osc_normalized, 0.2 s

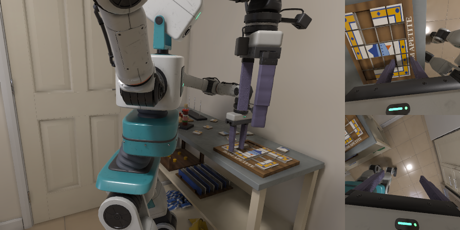R 312 -311 318, 0 0 -100, 0 -100 0, 128. L 403 152 42, 0 0 -100, -81 -59 0, 54. Base. Camera 177 -799 433, -8 96 -26, 100 9 4

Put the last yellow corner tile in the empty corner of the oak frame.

[0.000, 0.000, 0.000, 0.000, 0.000, 0.000, -1.00, -0.039, 0.164, 0.081, 0.000, 0.000, 0.015, 0.16, 0.000, 0.000, 0.000]
